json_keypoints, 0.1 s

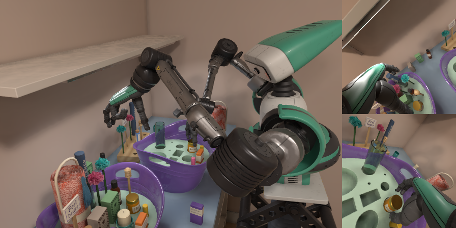R 371 -76 166, 1 -1 -100, 50 -87 1, 55, tips 15 12 124, 24 82 126, 7 82 125, -10 41 65, -22 39 59. L 480 276 379, 0 0 -100, -100 0 0, 96, tips 15 12 123, 24 -105 124, 6 -106 125, -10 -40 66, -22 -39 60. Base. Camera 135 889 684, 30 -88 -37, -95 -32 -2
{"right": {"points": [370.2, -75.3, 285.9, 352.6, -43.7, 165.5, 389.8, -108.6, 166.3], "thumb": [14.6, 11.8, 124.3], "index": [24.1, 81.7, 125.6], "middle": [6.7, 81.6, 125.3], "ring": [-9.9, 41.3, 64.7], "little": [-21.6, 39.2, 59.0]}, "left": {"points": [479.9, 276.4, 498.8, 421.8, 276.3, 378.8, 537.8, 276.4, 378.7], "thumb": [15.1, 12.3, 123.0], "index": [23.9, -105.4, 124.3], "middle": [5.9, -106.2, 125.3], "ring": [-9.9, -40.0, 66.3], "little": [-21.5, -38.8, 60.0]}, "base": [0.0, 0.0, 0.000]}

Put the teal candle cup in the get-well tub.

{"right": {"points": [378.3, -84.0, 329.6, 358.6, -48.6, 209.2, 399.9, -120.9, 209.9], "thumb": [15.5, 7.4, 124.3], "index": [24.1, 85.9, 125.6], "middle": [6.6, 85.9, 125.2], "ring": [-9.9, 40.3, 65.4], "little": [-21.3, 39.3, 58.3]}, "left": {"points": [479.5, 276.0, 499.1, 421.6, 276.0, 379.1, 537.6, 276.1, 379.1], "thumb": [15.1, 12.0, 123.1], "index": [23.5, -105.5, 124.3], "middle": [5.5, -106.2, 125.3], "ring": [-9.7, -40.1, 67.0], "little": [-21.3, -38.8, 59.8]}, "base": [0.1, 0.1, 0.000]}
